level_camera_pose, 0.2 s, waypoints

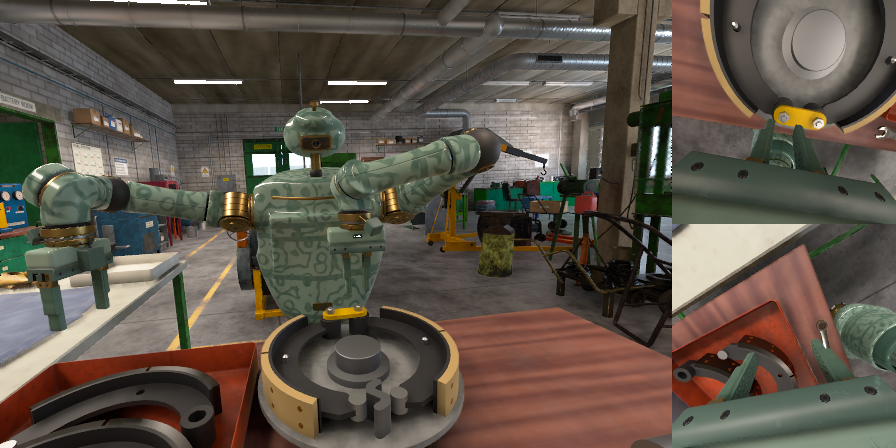R -452 205 509, -1 100 1, 9 -1 100, 74. L 35 213 612, 0 100 0, -99 0 -11, 26. Base. Camera 358, -1 14 99, 100 4 0
R387551377499600501509499600074 L509553403500600500401500489026 B500500500

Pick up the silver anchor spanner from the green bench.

L509551403500600500401500488026
